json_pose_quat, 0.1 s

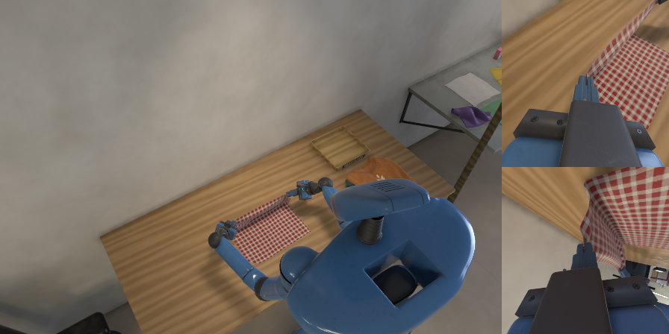R 659 -167 940, 58 53 -62, -82 39 -43, 2. L 658 171 941, 49 -63 -60, -84 -54 -12, 2. Base. Camera -385 643 2741, 56 -31 -77, -52 -85 -3
{"right": {"position": [0.659, -0.167, 0.940], "rotation": [0.433, -0.552, 0.712, 0.035], "gripper": 0.002}, "left": {"position": [0.658, 0.171, 0.941], "rotation": [0.168, 0.771, -0.451, 0.416], "gripper": 0.002}, "base": [0.000, 0.000, 0.000]}

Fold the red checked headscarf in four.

{"right": {"position": [0.641, -0.167, 0.932], "rotation": [0.427, -0.575, 0.697, 0.006], "gripper": 0.000}, "left": {"position": [0.640, 0.170, 0.933], "rotation": [0.141, 0.749, -0.494, 0.419], "gripper": 0.000}, "base": [0.000, 0.000, -0.001]}
